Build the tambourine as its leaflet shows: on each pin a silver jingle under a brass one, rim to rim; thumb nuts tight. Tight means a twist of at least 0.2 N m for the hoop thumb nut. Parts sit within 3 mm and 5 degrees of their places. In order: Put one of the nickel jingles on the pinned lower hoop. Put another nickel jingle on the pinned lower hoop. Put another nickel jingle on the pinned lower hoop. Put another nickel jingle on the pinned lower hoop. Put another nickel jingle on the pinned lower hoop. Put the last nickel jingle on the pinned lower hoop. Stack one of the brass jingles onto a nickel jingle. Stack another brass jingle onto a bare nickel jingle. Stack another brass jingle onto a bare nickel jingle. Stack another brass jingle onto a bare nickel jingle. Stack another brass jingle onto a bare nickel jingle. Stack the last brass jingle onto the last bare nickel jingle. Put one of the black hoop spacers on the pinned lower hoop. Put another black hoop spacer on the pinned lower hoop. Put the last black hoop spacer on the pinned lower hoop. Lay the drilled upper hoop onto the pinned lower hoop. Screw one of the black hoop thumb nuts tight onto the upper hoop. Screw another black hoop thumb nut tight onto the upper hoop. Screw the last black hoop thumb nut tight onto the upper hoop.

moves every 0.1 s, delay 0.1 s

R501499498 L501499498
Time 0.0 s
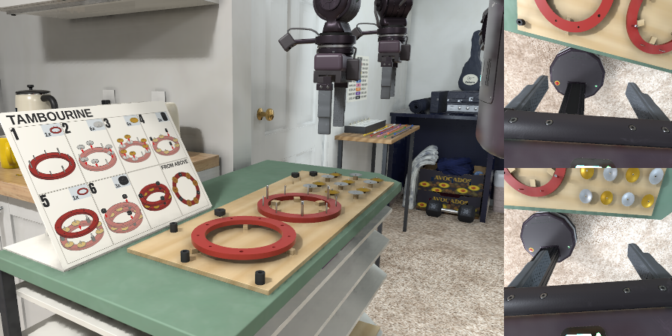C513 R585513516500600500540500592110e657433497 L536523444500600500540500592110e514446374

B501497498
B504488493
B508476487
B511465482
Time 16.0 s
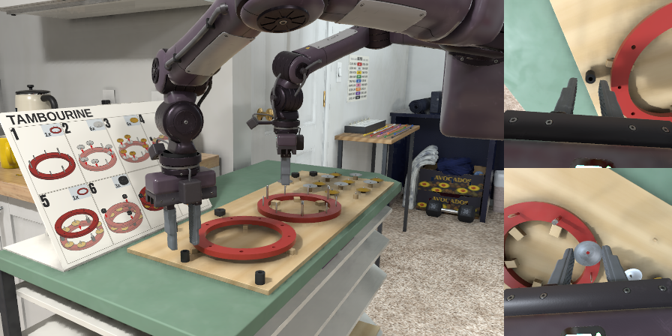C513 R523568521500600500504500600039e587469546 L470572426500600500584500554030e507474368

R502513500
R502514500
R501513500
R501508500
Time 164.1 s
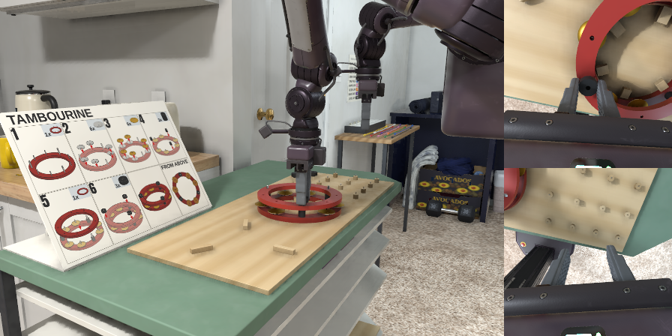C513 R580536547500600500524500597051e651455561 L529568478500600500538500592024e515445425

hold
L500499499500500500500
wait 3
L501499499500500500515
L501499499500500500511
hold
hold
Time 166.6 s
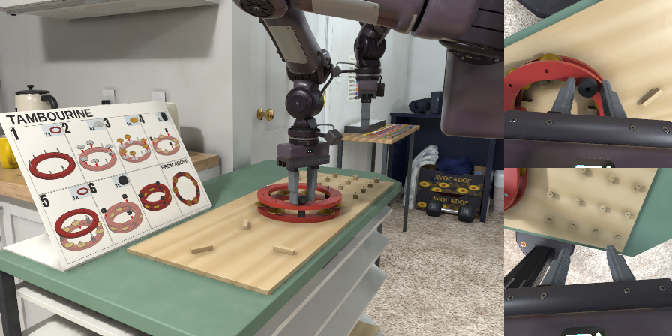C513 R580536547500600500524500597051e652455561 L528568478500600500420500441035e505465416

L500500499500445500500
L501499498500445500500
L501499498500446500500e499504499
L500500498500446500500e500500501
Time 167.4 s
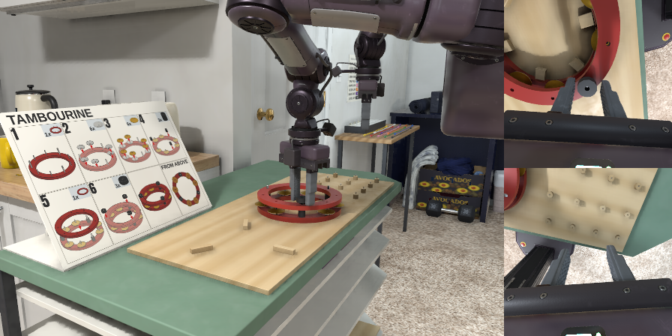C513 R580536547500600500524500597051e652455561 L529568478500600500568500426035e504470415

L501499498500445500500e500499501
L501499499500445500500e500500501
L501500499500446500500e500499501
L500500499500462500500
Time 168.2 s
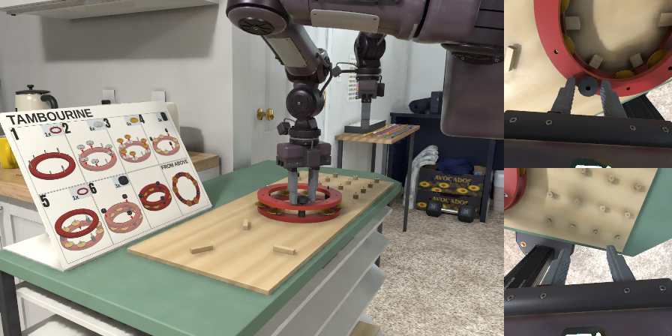C513 R580536547500600500524500597051e652455561 L528568478500600500594500535035e504471415

hold
hold
L500500498
hold
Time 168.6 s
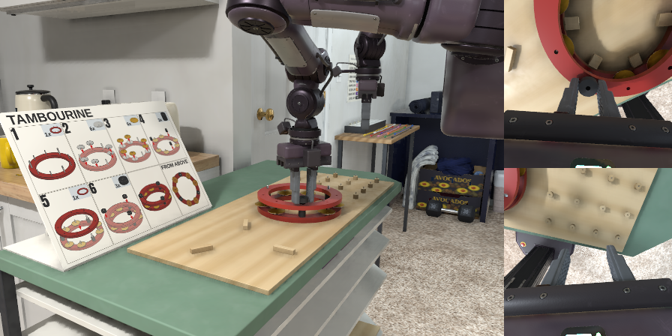C513 R580536547500600500524500597051e652455561 L529568478500600500594500535025e504471414

L500500498500501500500
L500500498500517500500e502493504
L500500499500539500500
L500500499500551500500
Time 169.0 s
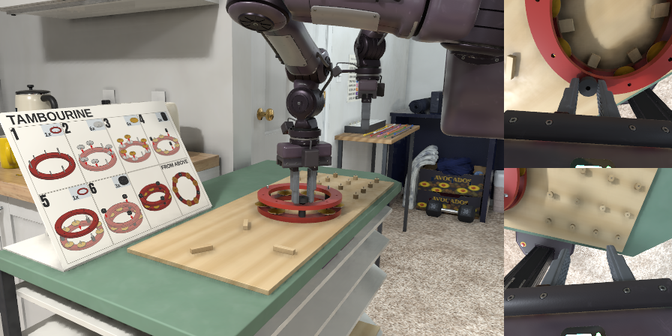C513 R580536547500600500524500597051e652455561 L529568478500600501599500516025e504469415

L500500499500554500500e504488506
L500500499500555500500
L501500498500555500500
L501500498500555501500e505486507
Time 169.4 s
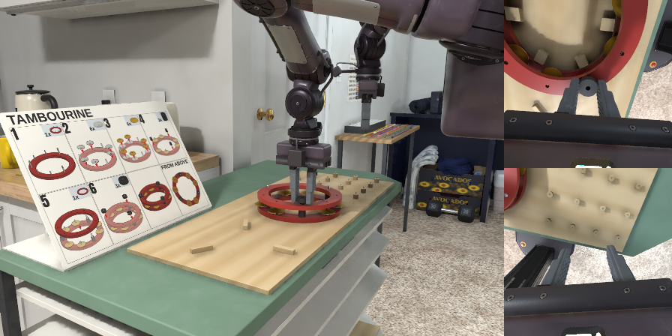C513 R581536547500600500524500597051e652455561 L528568478500600500579500438025e505464416

L501500498500555501500
L501500498500555500500
L501500498500555500500e507486508
L501500498500555500500
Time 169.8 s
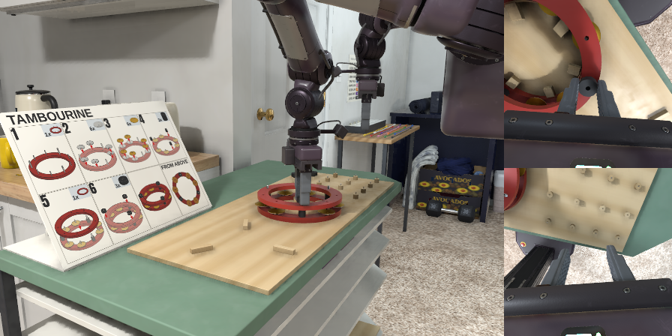C513 R580536547500600500524500597051e652455561 L528568478500600500507500400025e507458418

L501500498500555500500
L501500498500555500500
L501500498500554500500e504494505
L501500497500554500500
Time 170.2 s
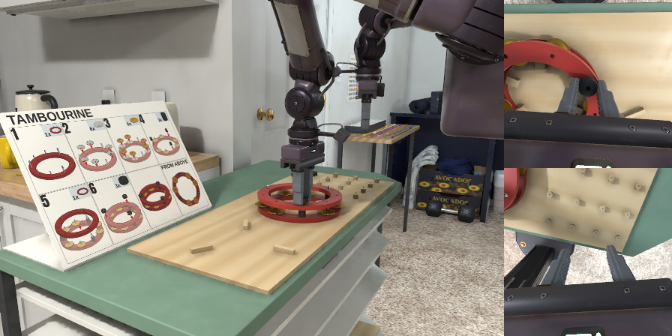C513 R580536547500600500524500597051e652455561 L528568478500600500430500428025e511452421

L501500497500555500500e501500502
L501500497500555500500e499503500
L500500497500555500500e499503500
L500500497500555500500e500500501
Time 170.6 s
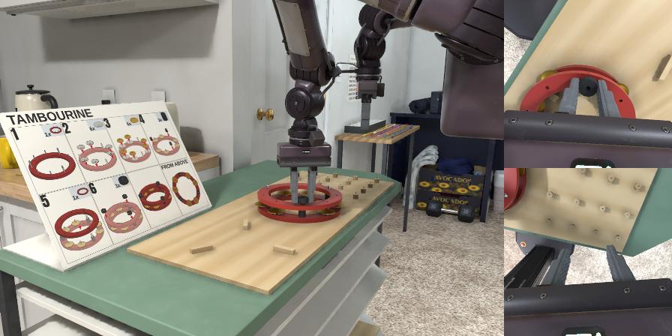C513 R580536547500600500524500597051e652455561 L529568478500600500400500503025e511451422

L500500497500555500500e500501502
L500500497500555500500e499503501
L500500497501554500500e500501501
L500500498501554500500e500501501
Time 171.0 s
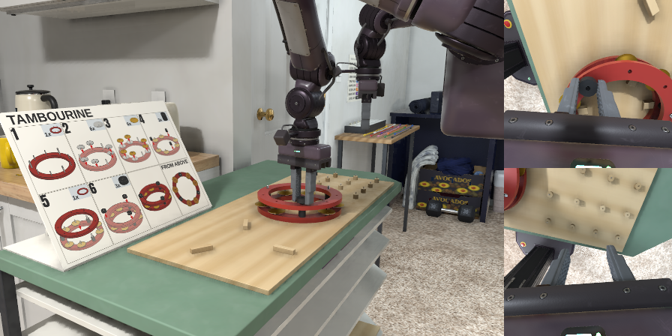C513 R581536547500600500524500597051e652455561 L529568478500600500436500577025e511451422

L500500498500555501500e501500502
L499500498500555501500
L499500498500554500500
L499500498500538500500
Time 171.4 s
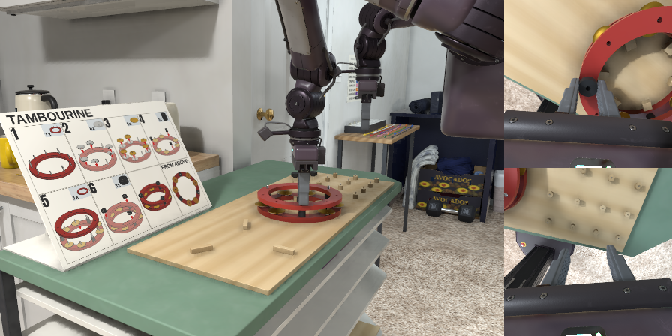C513 R581536547500600500524500597051e652455561 L529568478500600500514500599025e512450423

L499500498500516500500
hold
hold
L500500498500500500500
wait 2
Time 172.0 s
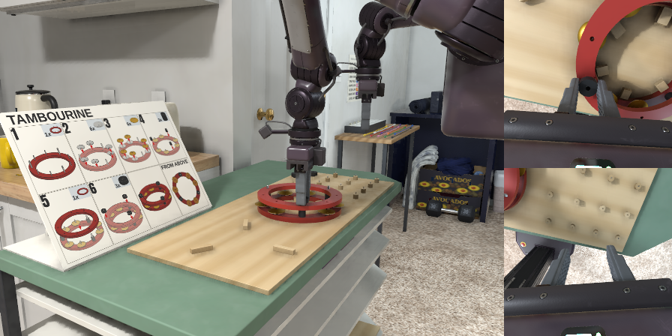C513 R581536547500600500524500597051e652455561 L529568478500600500538500592025e514447424

hold
L500500499500499500514
L500500499500499500511
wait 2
L500499499500496500500
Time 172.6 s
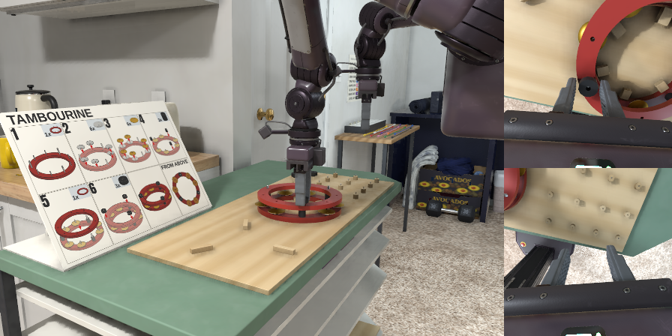C513 R580536547500600500524500597051e652455561 L529568478500600500538500593038e514447424

L500499499501476500500
L500499498501456501500
L501500498500447500500
L500500499500445500500
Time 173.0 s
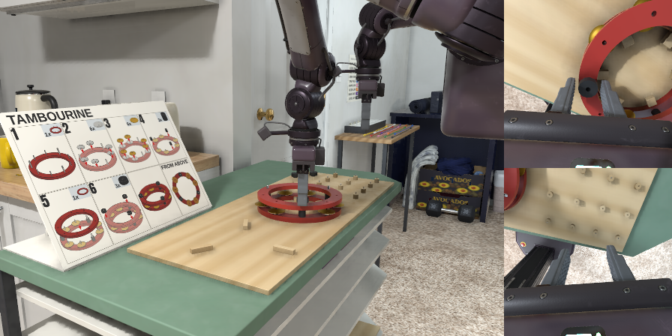C513 R581536547500600500524500597051e652455561 L528568478500600500503500600036e512450422

L500500499500445500500
L501499499500446500500e494513496
L501499498500445500500
L501499498500445500500
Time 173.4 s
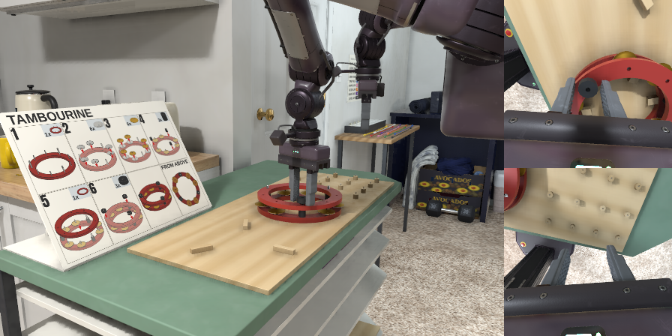C513 R580536547500600500524500597051e652455561 L528568478500600500428500570036e508456420

L500500499500446500500
L500500499500446500500
L500500499500445500500e496512496
L500499499500445500500
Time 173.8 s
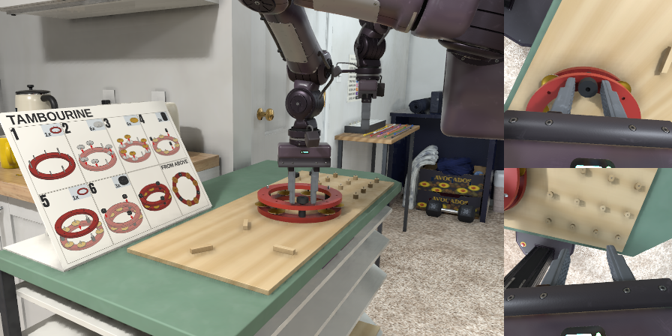C513 R580536547500600500524500597051e652455561 L529568478500600500400500493036e506463417

L501499499500445500500
L501500498500445501500
L500500498500446501500e498512499
L500500499500446500500e499507500
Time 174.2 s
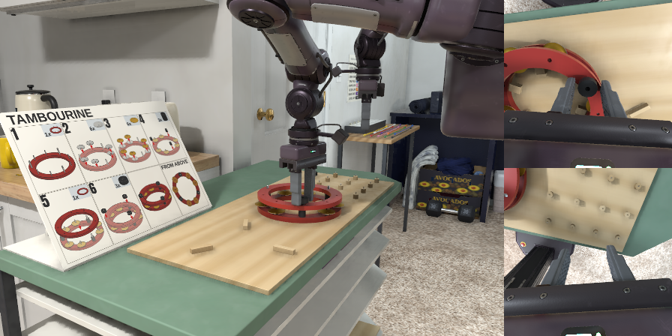C513 R581536547500600500524500597051e652455561 L529568478500600500439500421036e504469415

L501500499500445500500e500499501
L501499498500445500500
L501499499500446500500e500501501
L500500498500445500500e500497500
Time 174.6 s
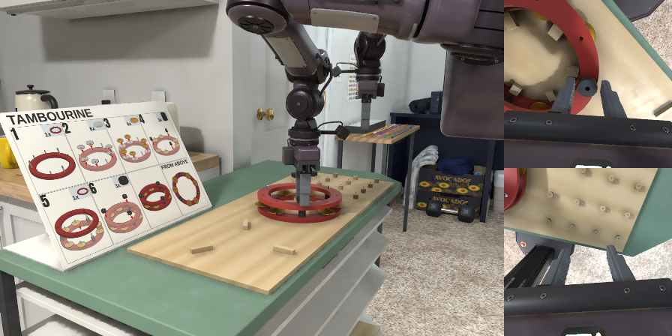C513 R581536547500600500524500597051e652455561 L529568478500600500517500402036e504471415

L500499499500445500500e500500501
L501499499500445500500e500499501
L500499499500445500500
L500500498500445500500e500501500
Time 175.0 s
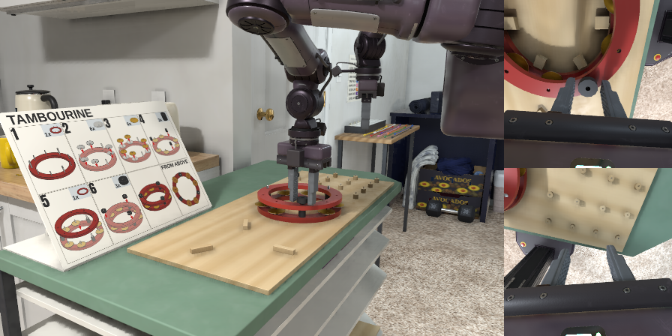C513 R580536547500600500524500597051e652455561 L529568478500600500585500447036e504470415

L500500498500446500500e500497500
L501499499500450500500
L501499499500468500500
hold
